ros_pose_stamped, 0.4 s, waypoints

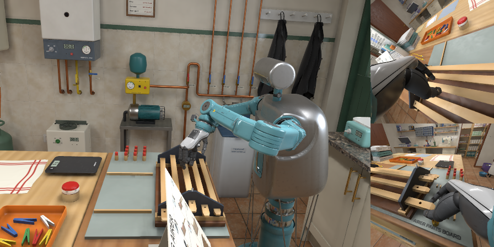R 436 15 928, -10 66 -74, 99 15 -1, 10, tips 15 29 124, 15 64 126, 7 45 63. L 477 345 1016, 0 -1 -100, -60 -80 1, 14, tips 15 -26 124, 16 -67 125, 6 -43 74. Base. Camera 448 1392 1516, 4 -95 -31, -100 -6 6
right_pose: {position: {x: 0.4363, y: 0.0154, z: 0.9278}, orientation: {x: -0.609, y: -0.707, z: -0.232, w: 0.274}}
right_gripper: {position: 0.0104}
right_thumb: {thumb_x: 0.0152, thumb_y: 0.0290, thumb_z: 0.1245}
right_index: {index_x: 0.0150, index_y: 0.0643, index_z: 0.1258}
right_middle: {middle_x: 0.0068, middle_y: 0.0445, middle_z: 0.0629}
left_pose: {position: {x: 0.4766, y: 0.3455, z: 1.0156}, orientation: {x: 0.949, y: -0.315, z: 0.000, w: 0.003}}
left_gripper: {position: 0.0138}
left_thumb: {thumb_x: 0.0152, thumb_y: -0.0264, thumb_z: 0.1243}
left_index: {index_x: 0.0156, index_y: -0.0672, index_z: 0.1251}
left_middle: {middle_x: 0.0064, middle_y: -0.0433, middle_z: 0.0744}
base: {forward: 0.0000, left: 0.0000, turn_left: 0.000}

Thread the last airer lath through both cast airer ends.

right_pose: {position: {x: 0.4345, y: 0.0305, z: 0.9266}, orientation: {x: -0.571, y: -0.661, z: -0.318, w: 0.368}}
right_gripper: {position: 0.0076}
right_thumb: {thumb_x: 0.0158, thumb_y: 0.0305, thumb_z: 0.1241}
right_index: {index_x: 0.0151, index_y: 0.0624, index_z: 0.1256}
right_middle: {middle_x: 0.0068, middle_y: 0.0446, middle_z: 0.0629}
left_pose: {position: {x: 0.4766, y: 0.3455, z: 1.0155}, orientation: {x: 0.949, y: -0.315, z: 0.000, w: 0.003}}
left_gripper: {position: 0.0136}
left_thumb: {thumb_x: 0.0152, thumb_y: -0.0268, thumb_z: 0.1241}
left_index: {index_x: 0.0155, index_y: -0.0675, index_z: 0.1251}
left_middle: {middle_x: 0.0065, middle_y: -0.0433, middle_z: 0.0748}
base: {forward: -0.0001, left: 0.0001, turn_left: 0.000}
